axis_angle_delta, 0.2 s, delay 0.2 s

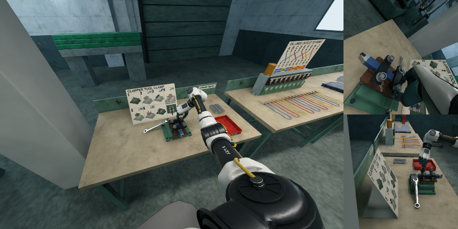R 568 -451 991, 22 -8 -97, 36 93 0, 8, tips 18 31 124, 15 62 125, 6 45 62, -10 44 55, -22 42 51. Base. Camera 64 -51 1568, 64 -41 -65, -53 -85 0

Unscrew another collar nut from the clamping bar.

position: -0.1 0.1 0.0; rotation: 0.07 0.09 -0.99 38.7; gripper: 1.4; thumb: 0.0 -0.4 0.0; index: 0.0 0.3 0.0; middle: 0.0 0.0 0.1; ring: 0.0 -0.1 0.0; little: 0.1 0.0 0.0
